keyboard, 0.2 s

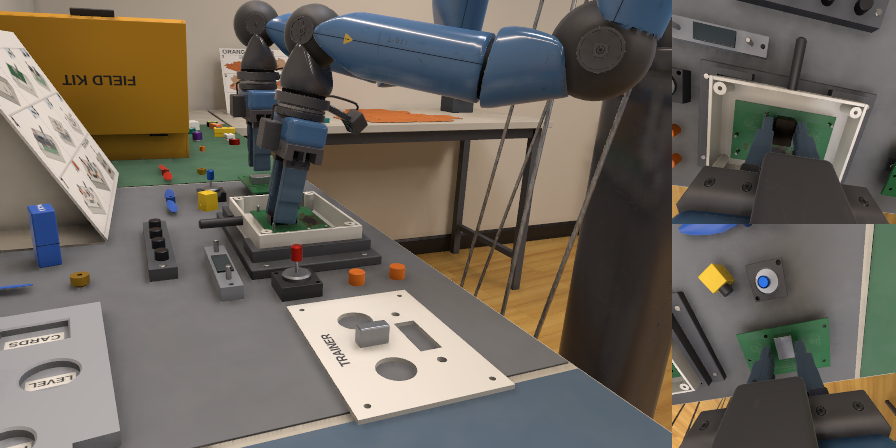R -129 177 913, 0 100 0, -36 0 93, 30. L -67 195 674, -18 98 -7, -37 0 93, 29. Base. Camera 238, 1 30 95, 100 -3 0

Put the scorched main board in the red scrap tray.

L> x29
